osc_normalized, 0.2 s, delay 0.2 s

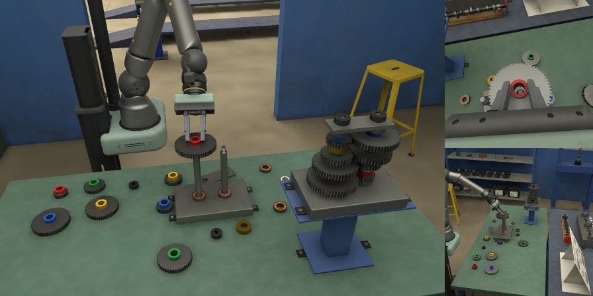R 226 -471 249, -10 -70 -71, -99 14 1, 30. Base. Camera 170 -1362 797, 12 83 -55, 99 -16 -2

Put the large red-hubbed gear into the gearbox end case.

[-0.006, 0.000, -0.100, -0.007, -0.010, 0.002, 0.61, 0.000, 0.000, 0.000]
